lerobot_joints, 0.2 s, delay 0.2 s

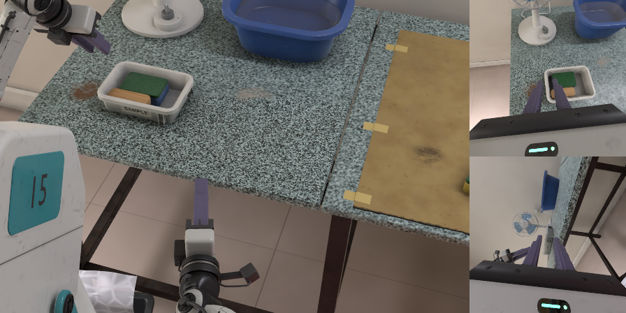R joints 94 -7 -115 98 -27 -46 -143, 424 315 44, 44 90 0, 0 0 -100, 31. L joints -2 81 53 89 61 -107 26, 370 699 147, 48 34 -81, 70 -71 11, 26. Torso joints 38. Camera 79 -492 1004, 33 63 -70, 89 -46 0
{"right_j1.pos": 93.8, "right_j2.pos": -7.0, "right_j3.pos": -114.9, "right_j4.pos": 97.5, "right_j5.pos": -27.2, "right_j6.pos": -45.8, "right_j7.pos": -142.5, "right_grip.pos": 24, "left_j1.pos": -1.5, "left_j2.pos": 80.9, "left_j3.pos": 53.2, "left_j4.pos": 89.3, "left_j5.pos": 61.0, "left_j6.pos": -106.6, "left_j7.pos": 25.9, "left_grip.pos": 20, "t1.pos": 38.0}

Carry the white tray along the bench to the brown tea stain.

{"done": true}
